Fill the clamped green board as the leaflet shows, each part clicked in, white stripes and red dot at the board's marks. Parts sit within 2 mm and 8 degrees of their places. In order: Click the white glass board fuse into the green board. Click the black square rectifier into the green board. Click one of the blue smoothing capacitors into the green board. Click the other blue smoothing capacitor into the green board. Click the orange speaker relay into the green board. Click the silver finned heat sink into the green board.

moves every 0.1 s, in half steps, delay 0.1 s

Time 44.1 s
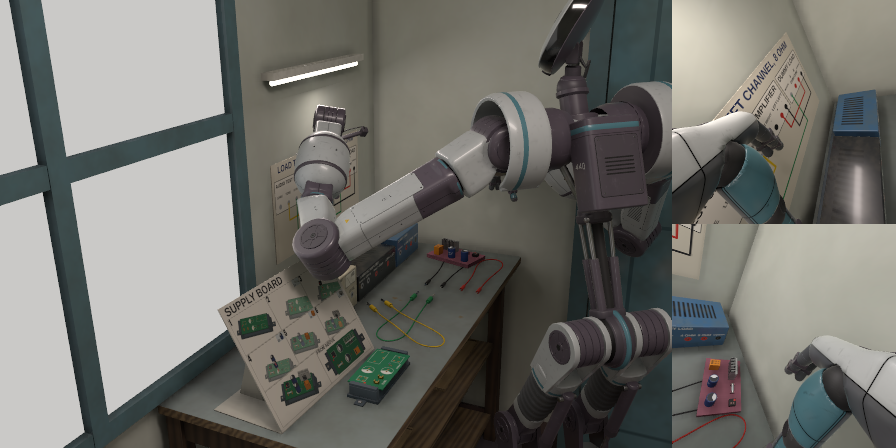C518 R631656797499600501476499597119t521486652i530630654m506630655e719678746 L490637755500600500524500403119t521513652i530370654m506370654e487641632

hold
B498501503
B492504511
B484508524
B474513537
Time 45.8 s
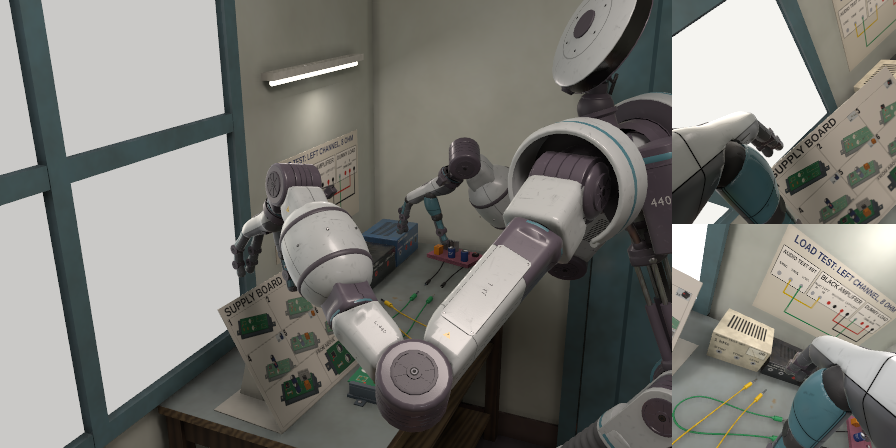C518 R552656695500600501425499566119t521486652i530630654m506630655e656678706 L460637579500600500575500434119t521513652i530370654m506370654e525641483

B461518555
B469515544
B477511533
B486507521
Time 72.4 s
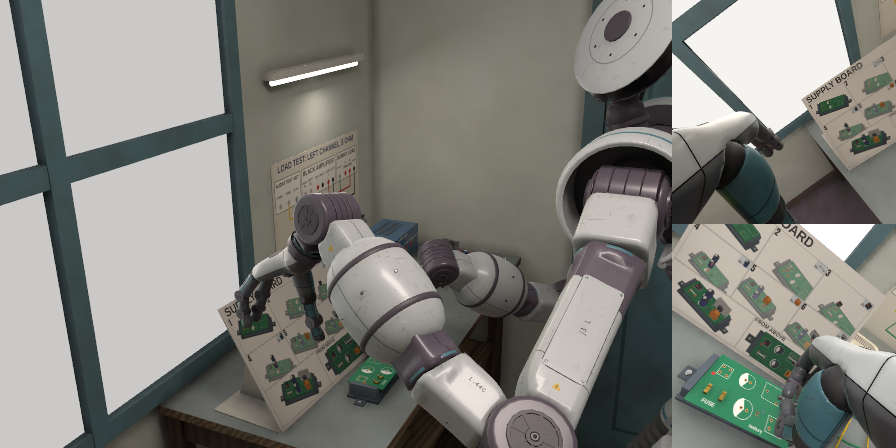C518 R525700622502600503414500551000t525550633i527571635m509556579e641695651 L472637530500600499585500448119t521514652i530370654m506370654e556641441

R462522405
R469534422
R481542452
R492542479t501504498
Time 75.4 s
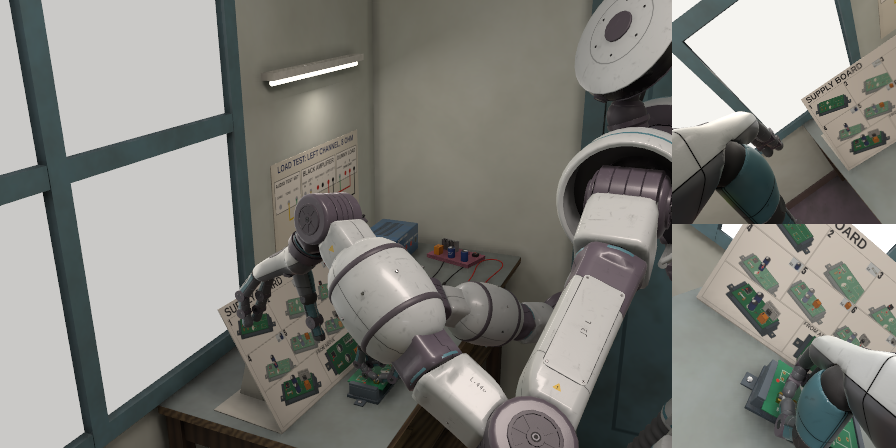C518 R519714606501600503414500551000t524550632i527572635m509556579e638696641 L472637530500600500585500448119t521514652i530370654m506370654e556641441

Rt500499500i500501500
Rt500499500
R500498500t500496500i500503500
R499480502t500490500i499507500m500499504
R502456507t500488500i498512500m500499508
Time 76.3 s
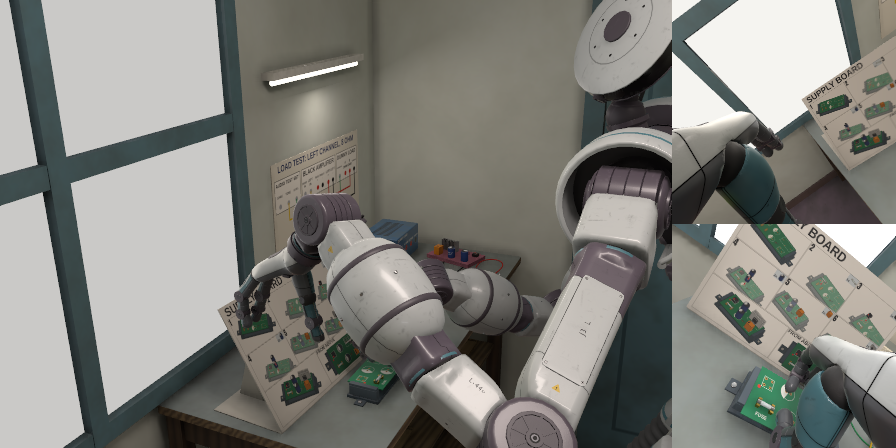C518 R521703612501600503414500551013t524535633i526584635m509554589e637695644 L472637530500600500585500448119t521514652i530370654m506370654e556641441

R548482611500504500500m500500502e555494569
R550494611501504498500e563496563
R551498609501506498500e567492562
R551500609500506500500e570490561
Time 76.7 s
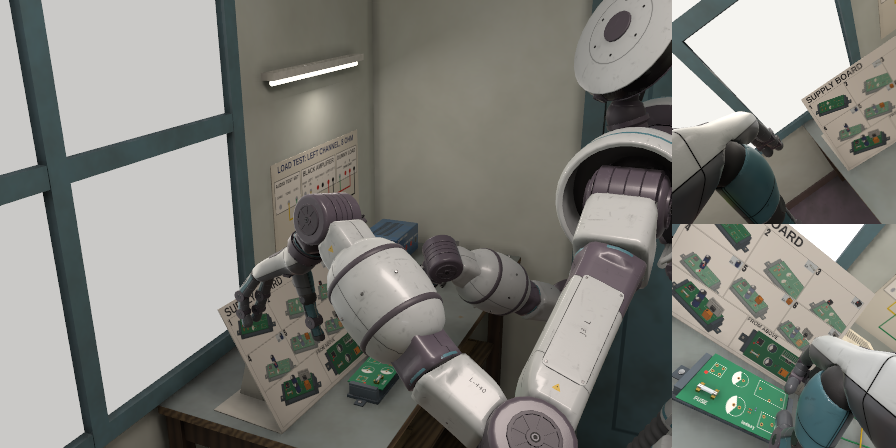C518 R531697633501600503415499553013t524535633i526582635m509554592e647694657 L472637530500600500585500448119t521514652i530370654m506370654e556641441

R550502611500506500500e572488559
R552504612500506500500e573484557
R551500609
R551500609498504499500
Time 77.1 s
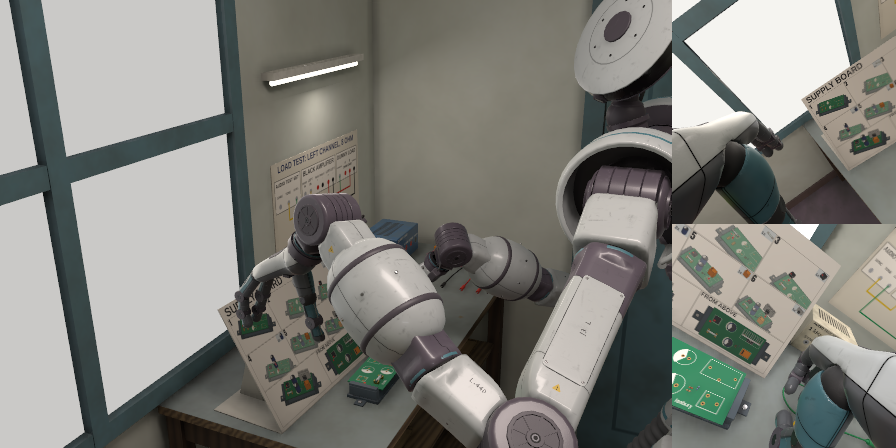C518 R540697655501600503417499556013t524535633i526582635m509554593e661692669 L472637530500600500585500448119t521514652i530370654m506370654e556641441

R551502609498506499500
R552502612500506500500
R552502612500506500500e572468551
R552500612500506500500e570464550
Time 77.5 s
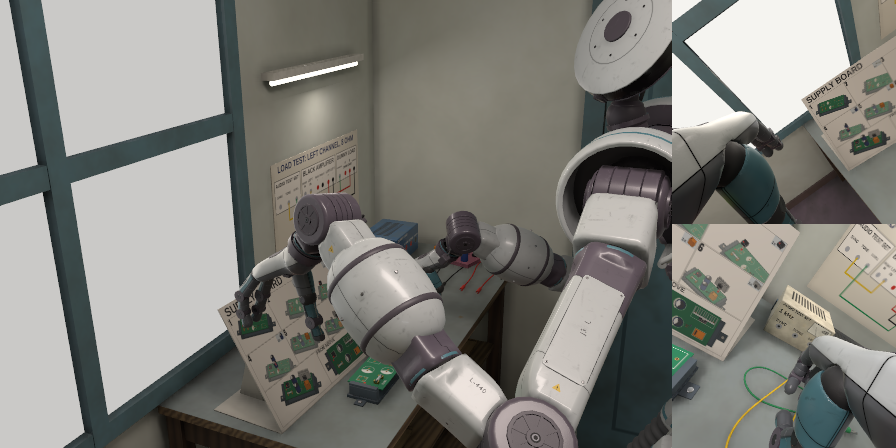C518 R550697676501600502419500559013t524535633i526582635m509554593e676687679 L472637530500600500585500448119t521514652i530370654m506370654e556641441

R551500609e568462544
R551502609500504500500e566462537
R551502609500506500500e564462536
R553502610500506500500
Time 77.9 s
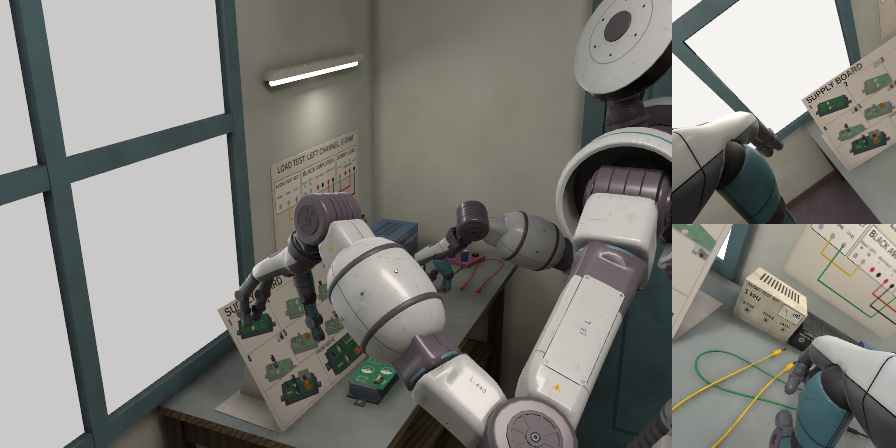C518 R560697698501600502421500561013t524535633i526582635m509554593e689680688 L472637530500600500585500448119t521514652i530370654m506370654e556641441

R553500610500506500500
R553500610
R551500609500506500500
R553500610
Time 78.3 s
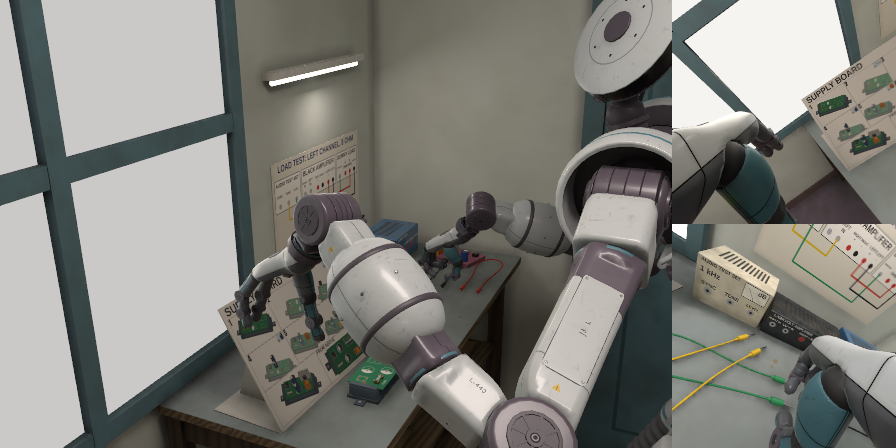C518 R570697720501600501423500564013t524535633i526582635m509554593e701672695 L472637530500600500585500448119t521514652i530370654m506370654e556641441

R553502610499506502500
R553502610
R551502609502506501500
R553500610502506501500
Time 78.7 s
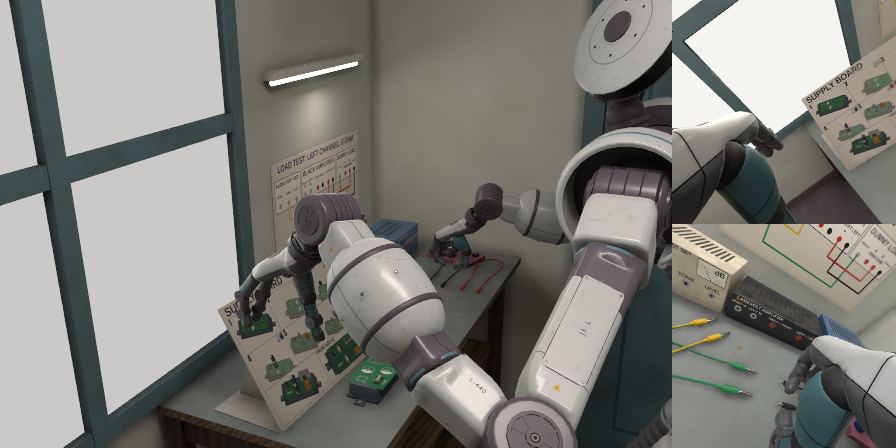C518 R580697742501600500425500567013t524535633i526582635m509554593e710664699 L472637530500600500585500448119t521514652i530370654m506370654e556641441

R553502608500506500500
R551500609500504500500
R551500609500504500500
R551500607500506500500
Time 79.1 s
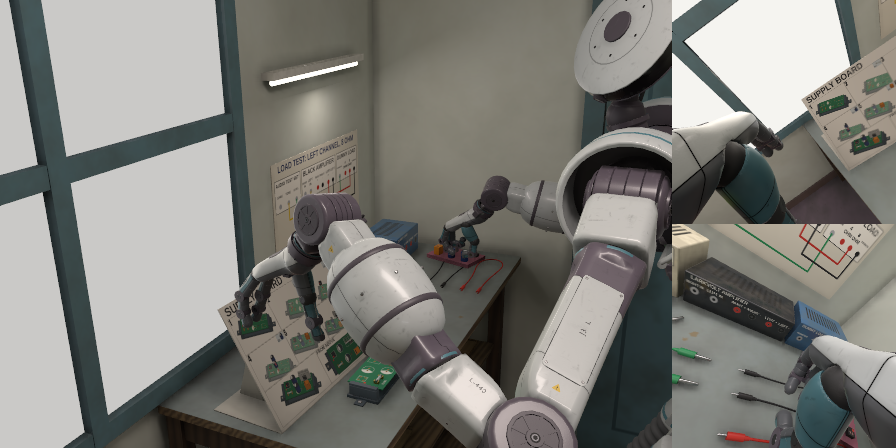C518 R591697767501600500428501569013t524535633i526582635m509554593e714656704 L472637530500600500585500448119t521514652i530370654m506370654e556641441

R553500608502506501500
R551502607502506501500
R551504607
R549504607500504500500
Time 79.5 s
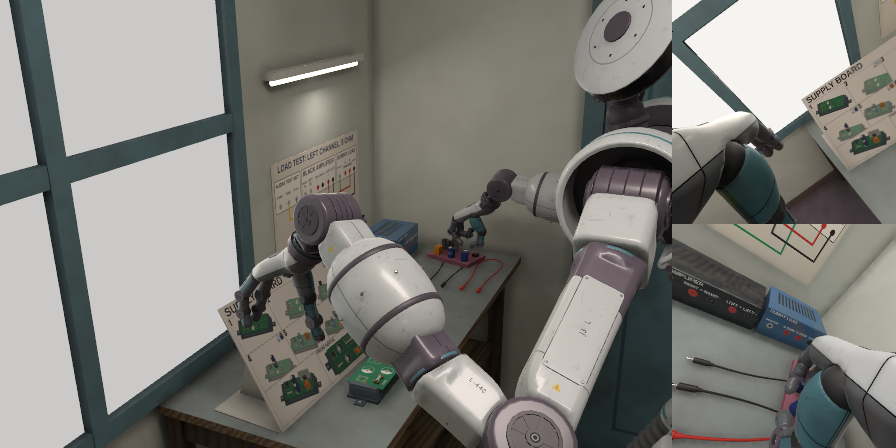C518 R600698786501600500430500572013t524535633i526582635m509554593e715652707 L472637530500600500585500448119t521514652i530370654m506370654e556641441

R548510604
R545520595500504500500
R534534569502502501500
R520544539
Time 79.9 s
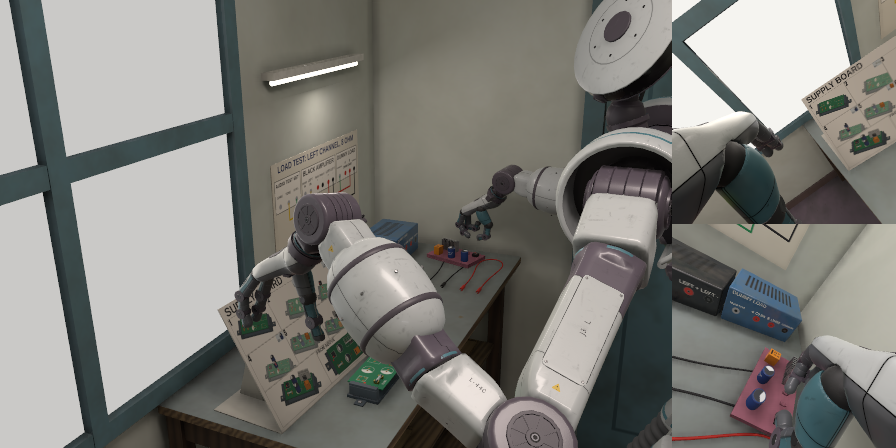C518 R610699808501600499432501573013t524535633i526582635m509554593e710648712 L472637530500600500585500448119t521514652i530370654m506370654e556641441

R506536514
hold
hold
R501500498
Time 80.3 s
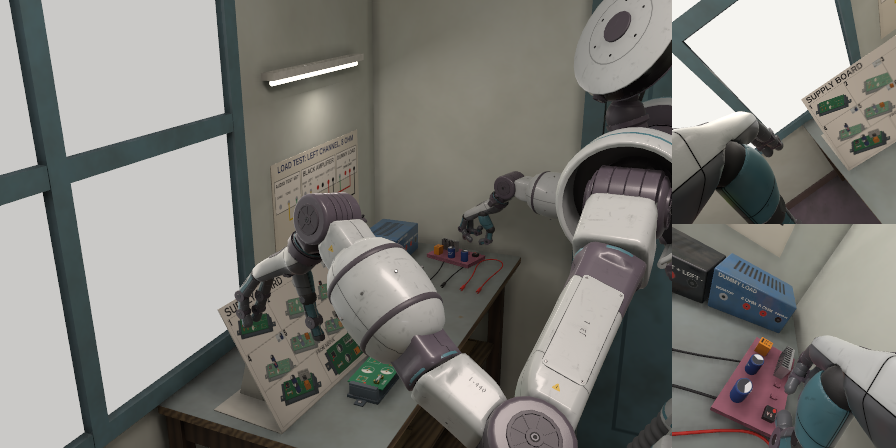C518 R612705813500600500432500573013t524535633i526582635m509554593e708650712 L472637530500600500585500448119t521514652i530370654m506370654e556641441

hold
R501506498
R500518494500498500500
R499532489
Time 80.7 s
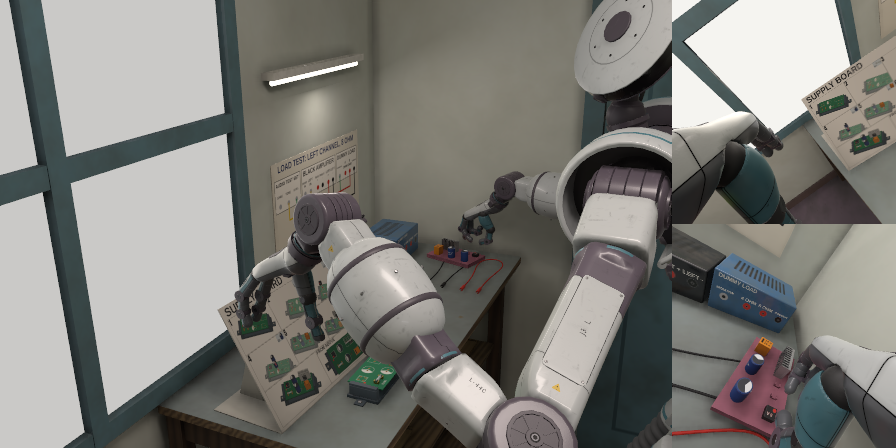C518 R612706813500600500432500573013t524535633i526582635m509554593e708650711 L472637530500600500585500448119t521514652i530370654m506370654e556641441

R500542492500498500500
R501540498
R500532500
R498520499
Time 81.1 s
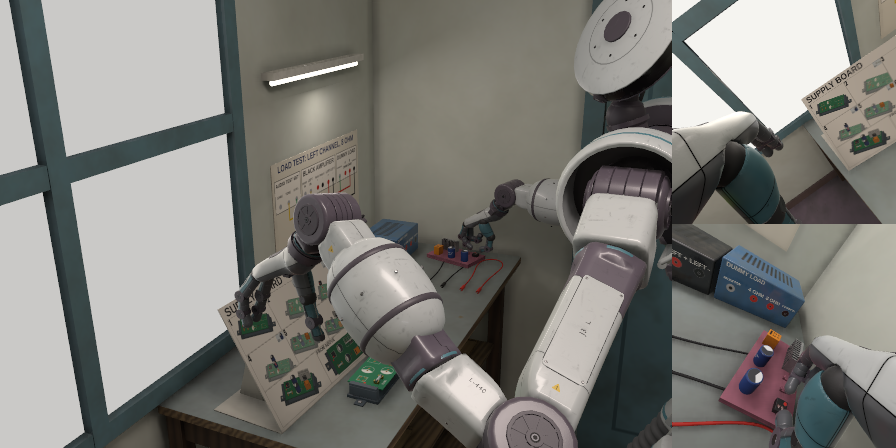C518 R612713812500600500431500572013t524535633i526582635m509554593e707653710 L472637530500600500585500448119t521514652i530370654m506370654e556641441

hold
hold
hold
Rt500503500i500496500
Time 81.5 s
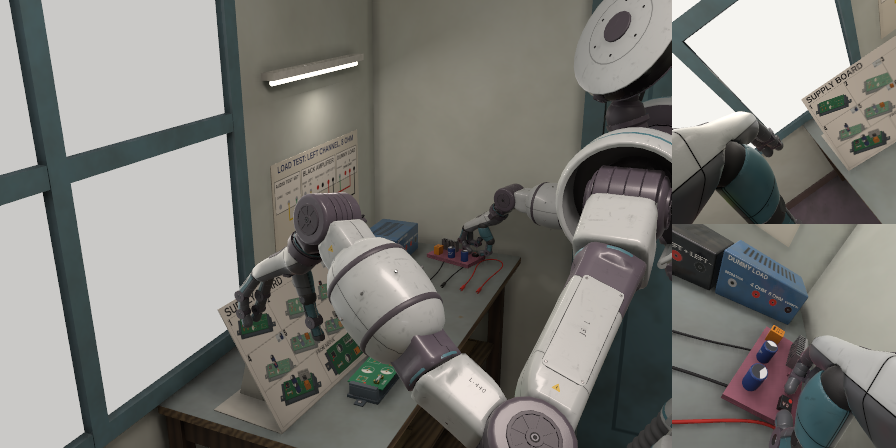C518 R612715812500600500431500572013t524535633i526582635m509554593e706654709 L472637530500600500585500448119t521514652i530370654m506370654e556641441

Rt500505500i501495500
Ri501495500
Ri501495500
Ri500495500
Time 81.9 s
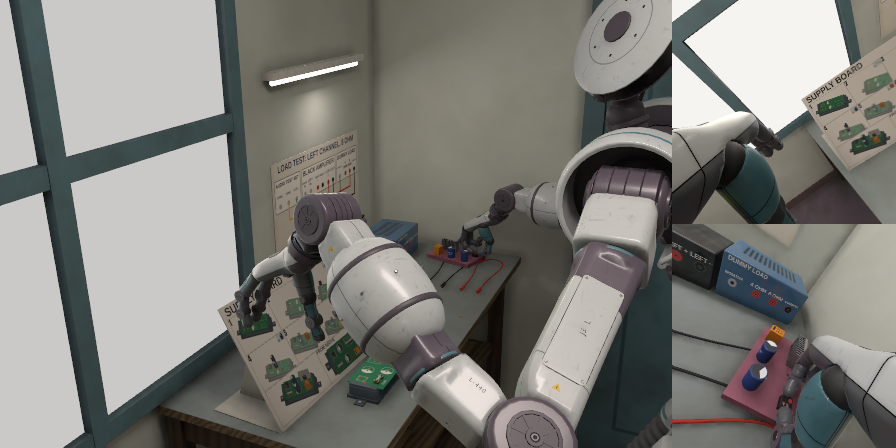C518 R612715812500600500431500572005t524539634i527576636m509554593e706654709 L472637530500600500585500448119t521514652i530370654m506370654e556641441

Rt500502500i500499500
Rt500503500i500500499
Rt500504500
Rt500504500
Rt500501499i500498499
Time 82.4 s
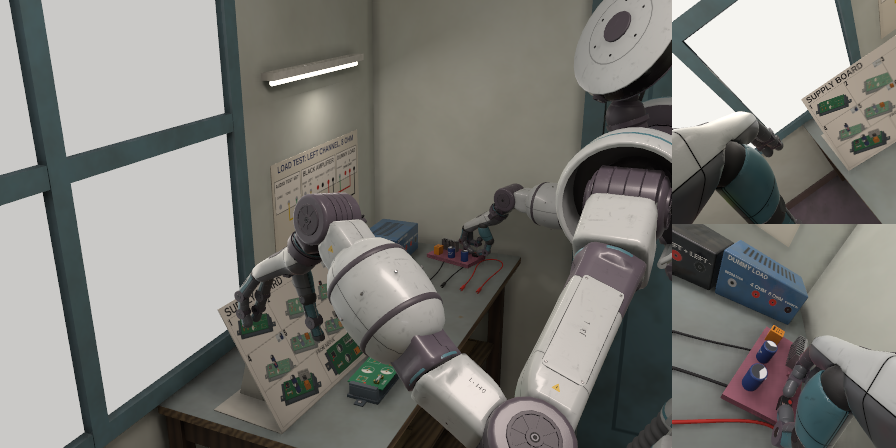C518 R612715812500600500431500573003t524542634i527576636m509554593e706654709 L472637530500600500585500448119t521514652i530370654m506370654e556641441

Rt501504497i501493497m500500497
Rt501508495i502490495m500499496
R500488500t501510495i502489495m500500496
R500466500m500500496
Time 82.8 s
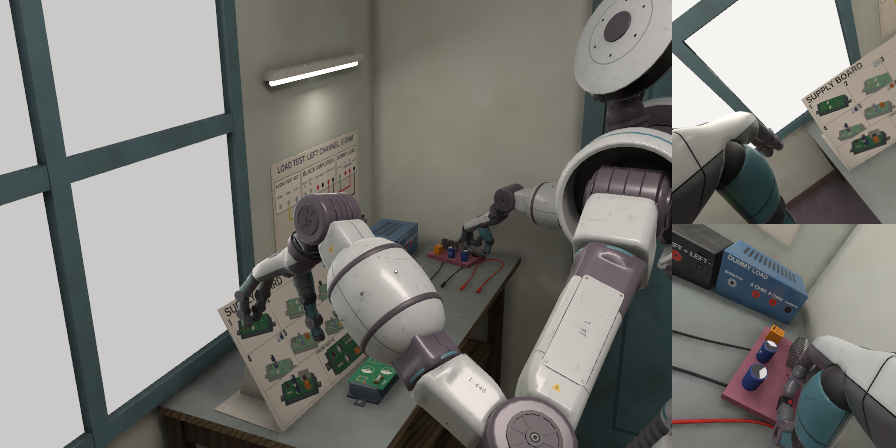C518 R612715812500600500431500572003t524542633i527575635m509554590e706654709 L472637530500600500585500448119t521514652i530370654m506370654e556641441

R498438493500498500500m500500496
R489418480m500500496
R476422455500490500500m500500496
R460444425499480502500
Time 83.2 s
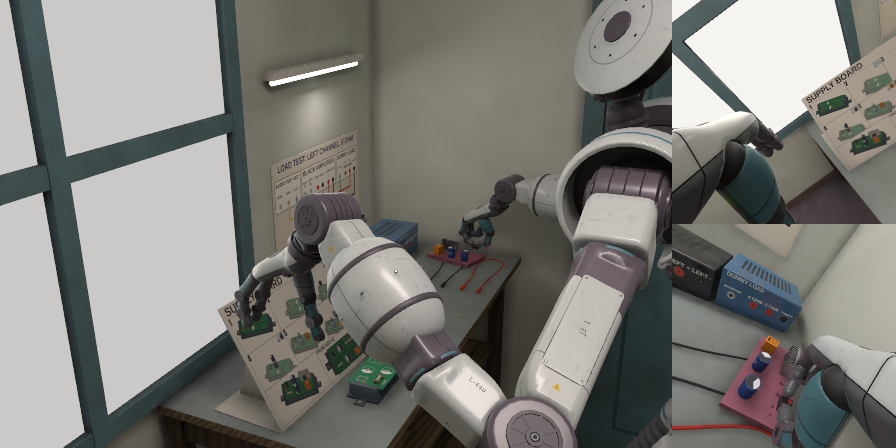C518 R611705810500600501431500572003t524542634i527575635m509554585e710650711 L472637530500600500585500448119t521514652i530370654m506370654e556641441

R448474403498466501500m500500496
R443486397498456499500
R444494395498448499500
R444498395498444501500m500502499
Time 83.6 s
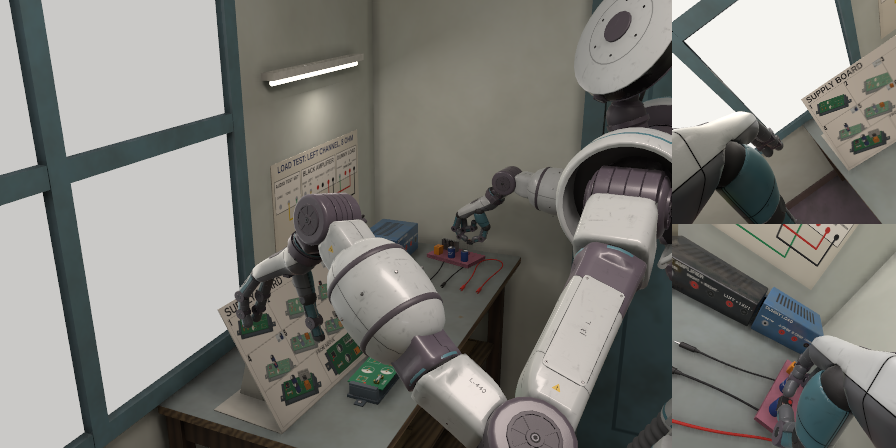C518 R601697790501600502415500553003t524542634i527575635m509554580e715648710 L472637530500600500585500448119t521514652i530370654m506370654e556641441

R442502393498444501500
R442500393498444501500
R440500392496444501500
R440498394496442501500
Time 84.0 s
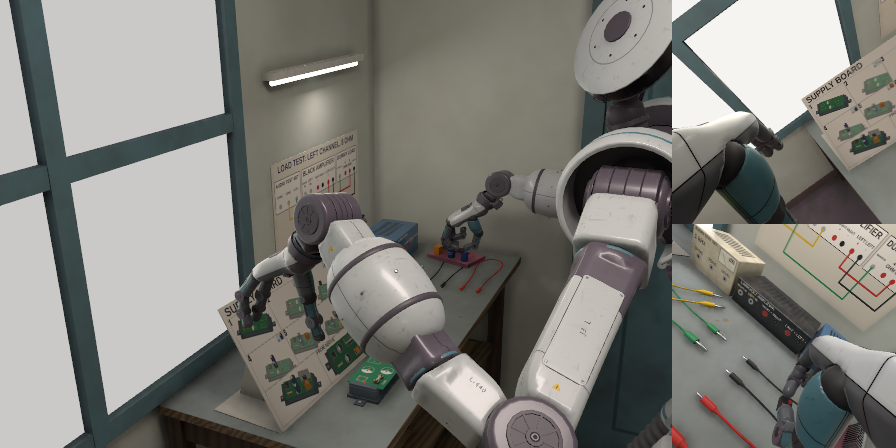C518 R592697771500600502402500522004t524542634i527575635m509556579e714648710 L472637530500600500585500448119t521514652i530370654m506370654e556641441

R442500393498442501500
R442500393498444501500
R442500393498444501500
R439498392496444501500
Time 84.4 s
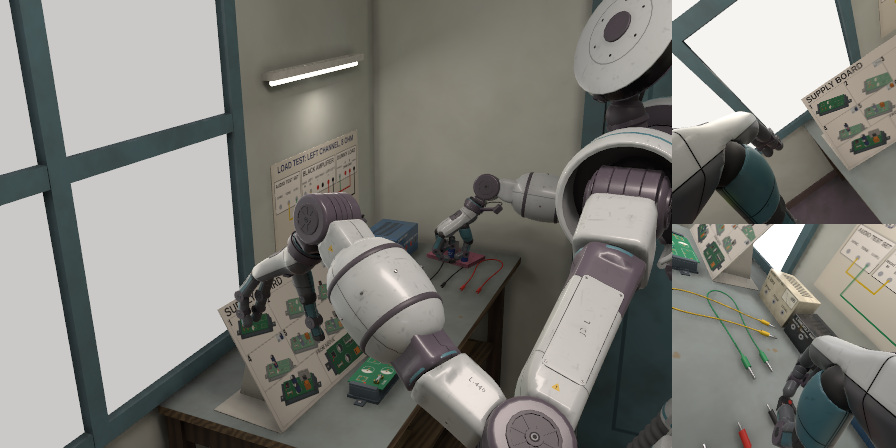C518 R581697750500600502401500483004t524542634i527575635m509556579e708651711 L472637530500600499585500448119t521514652i530370654m506370654e556641441

R440498392496442499500
R440498392498442499500
R440498392498444499500
R441500390498444501500
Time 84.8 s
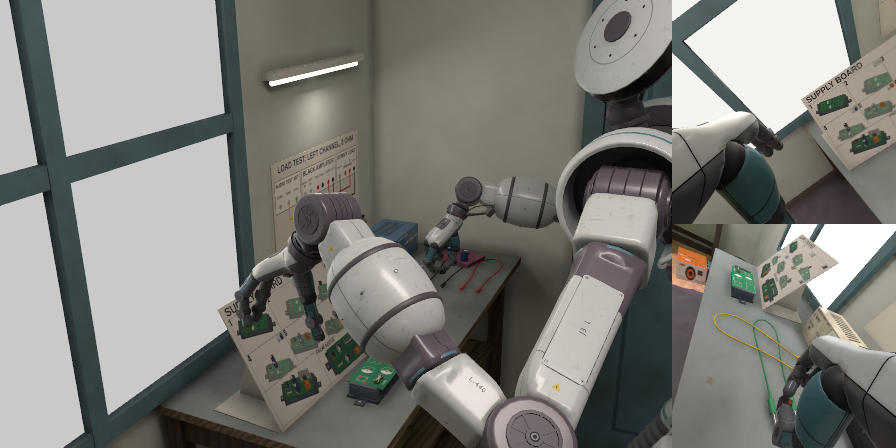C518 R570697729500600501415501447004t524542634i527575635m509556579e695655712 L472637530500600499585500448119t521514652i530370654m506370654e556641441

R440498392498444499500
R441498390498444499500
R440498392498444499500
R442500393498444499500
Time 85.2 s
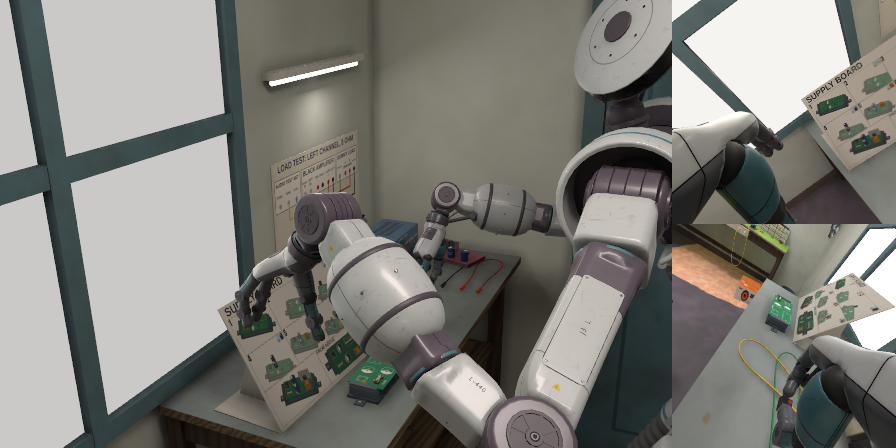C518 R559697707500600501441500419004t524542634i527575635m509556579e678659710 L472637530500600499585500448119t521514652i530370654m506370654e556641441

R442498393498444499500
R443498391498444499500
R443498391498444499500
R444498393500444500500
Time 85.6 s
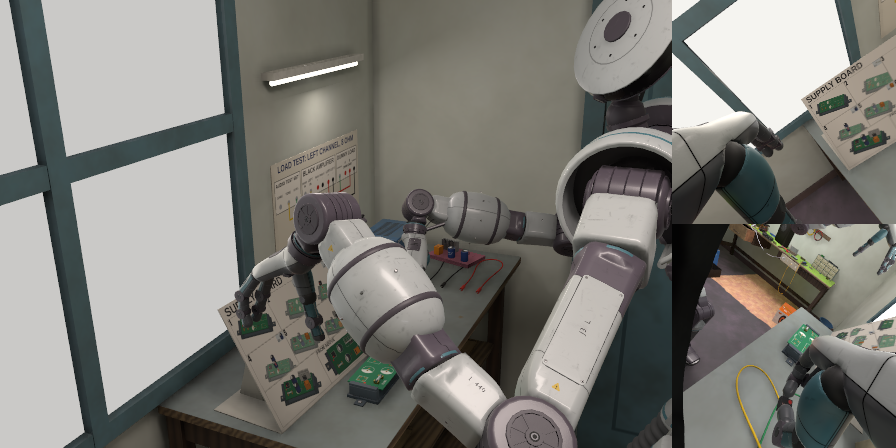C518 R548697685499600500477500403004t524542634i527575635m509556579e658663707 L472637530500600499585500448119t521514652i530370654m506370654e556641441

R442498393500444500500
R442498393501446498500e386476476
R443498391501446498500e385454486
R444496395500446500500e385444486
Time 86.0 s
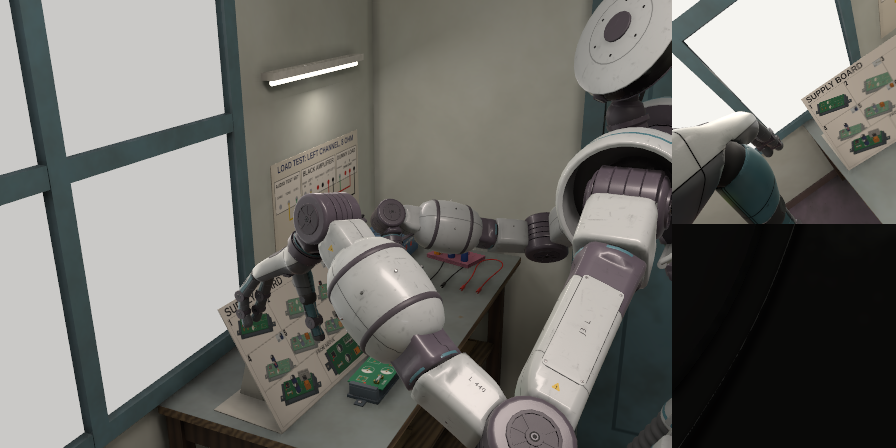C518 R537697664500600500515500401004t524542634i527575635m509556579e635662700 L472637530500600499585500448119t521514652i530370654m506370654e556641441

R446498394498444499500e384444476
R446498394500444500500e381440466
R444498393500446500500e380438454
R444498393500446500500e379430445
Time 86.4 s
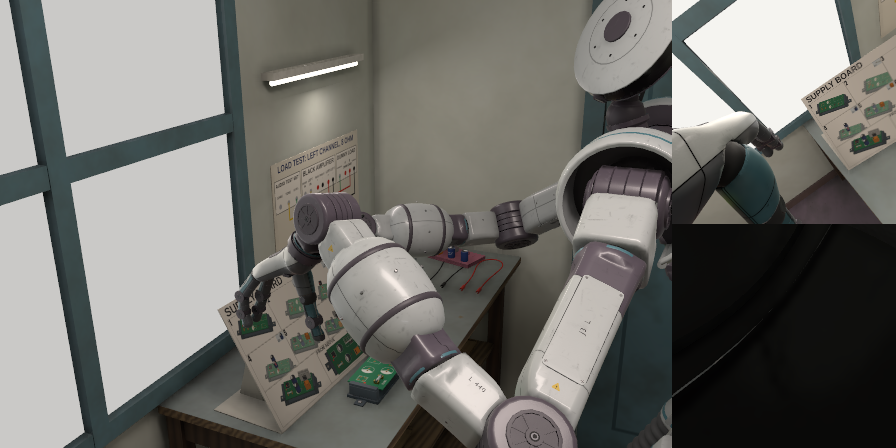C518 R526697643500600500552500415004t524542634i527575635m509556579e612650695 L472637530500600499585500448119t521514652i530370654m506370654e556641441

R444502393500448500500e380420439
R444506395499452502500e385418430
R448516403499462502500e406446417
R457528414499476502500e432482413
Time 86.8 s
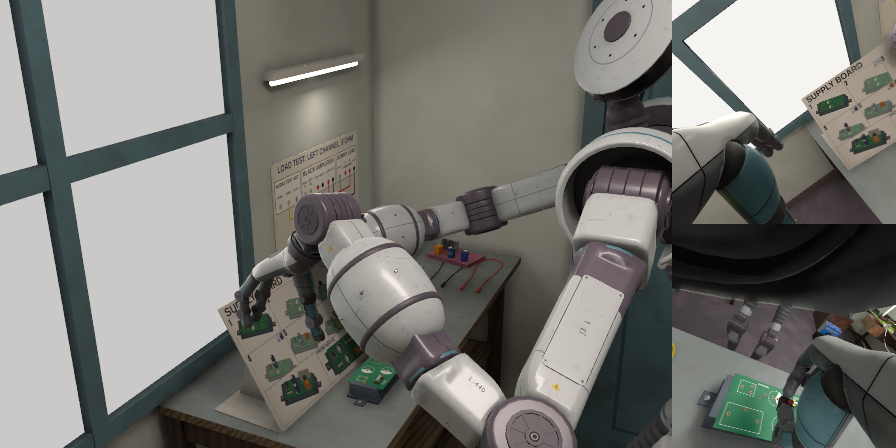C518 R514698619500600500581500441004t524542634i527575635m509556579e583633678 L472637530500600499585500448119t521514652i530370654m506370654e556641441

R469538436500488500500e459506429
R484544468e482516457
R495536490499498502500
R500518500
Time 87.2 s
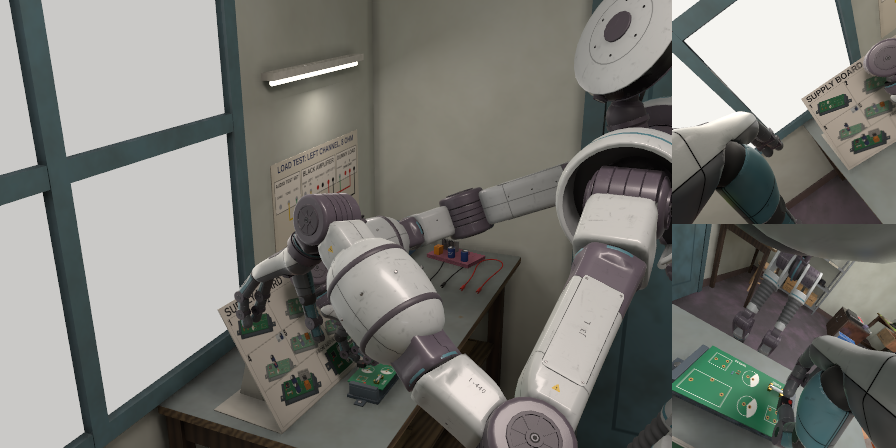C518 R508705608501600500586499448004t524542634i527575635m509556579e577634668 L472637530500600499585500448119t521514652i530370654m506370654e556641441

R500504500
hold
hold
hold
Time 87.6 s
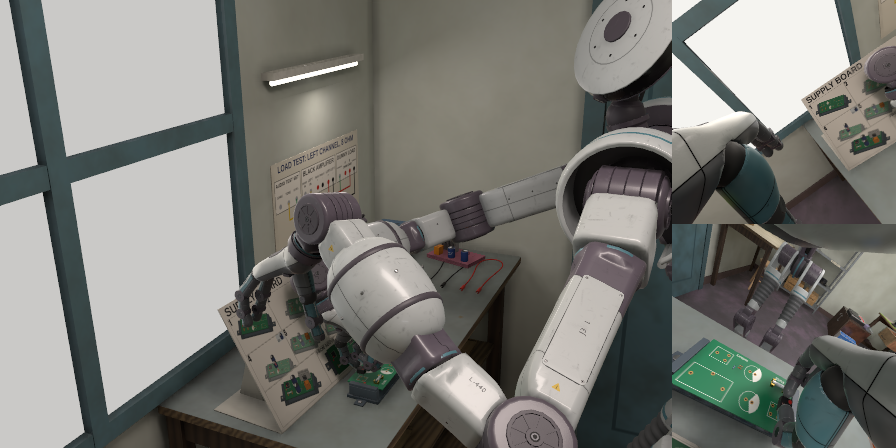C518 R508707608500600500586500449004t524542634i527575635m509556579e577635667 L472637530500600500585500448119t521514652i530370654m506370654e556641441

R499502504500504500500
R500504506500506500500
R500506506
R499508502
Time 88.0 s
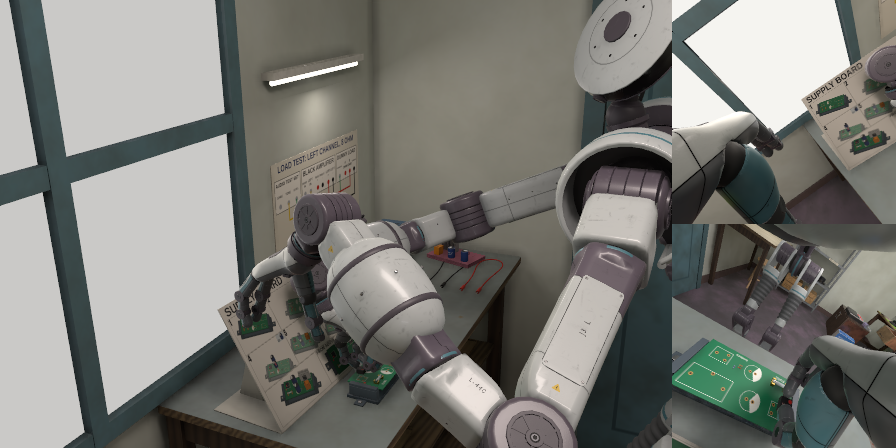C518 R508708608500600500585500447004t524542634i527575635m509556579e578635668 L472637530500600500585500448119t521514652i530370654m506370654e556641441

R500510500
R501510498
R500510500
R500508500
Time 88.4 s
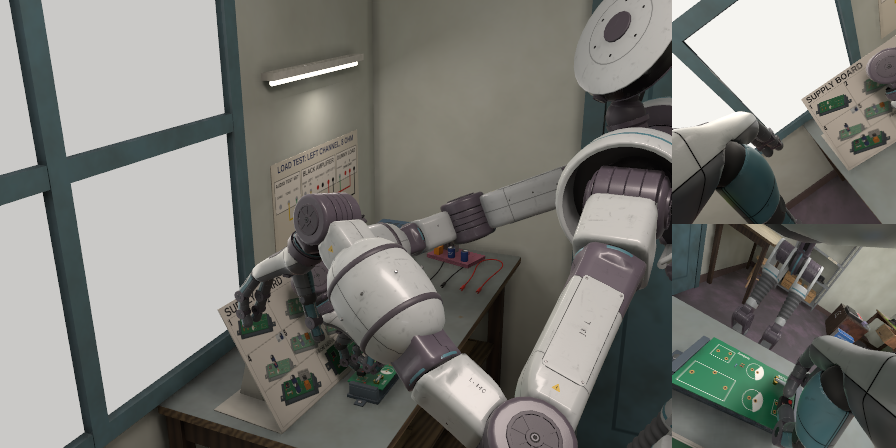C518 R508710608500600500585500447004t524542634i527575635m509556579e578636667 L472637530500600500585500448119t521514652i530370654m506370654e556641441

R500510500
R500508500
R500506500
hold
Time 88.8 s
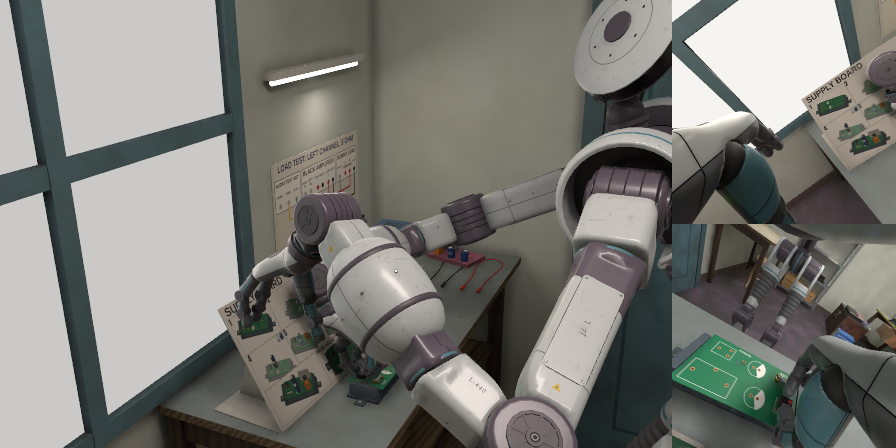C518 R508711608500600500585500447004t524542634i527575635m509556579e578637667 L472637530500600500585500448119t521514652i530370654m506370654e556641441

hold
Rt501505498i501495498
Rt500501500i500499500
Rt500499500i500501500
hold
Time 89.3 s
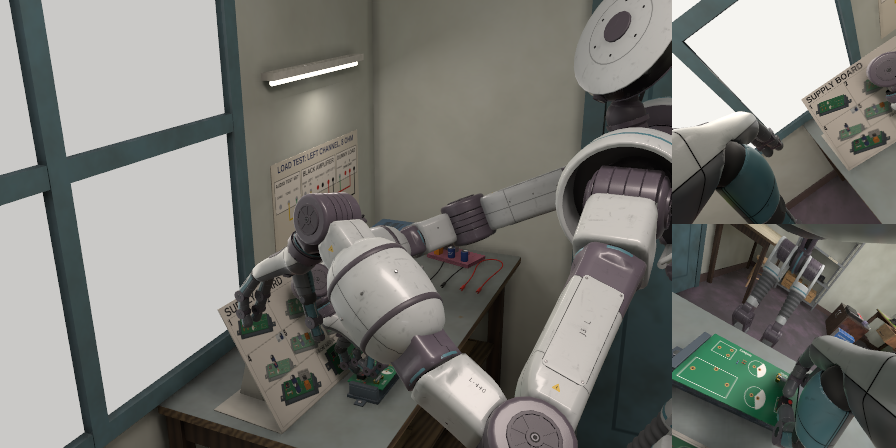C518 R508712608500600500585500447004t524542634i527575636m509556579e578637667 L472637530500600500585500448119t521514652i530370654m506370654e556641441

Rt500498500i500502500
Rt500496500i499504500m500499505
Rt500495500i499504500m500500507
Rm500500507
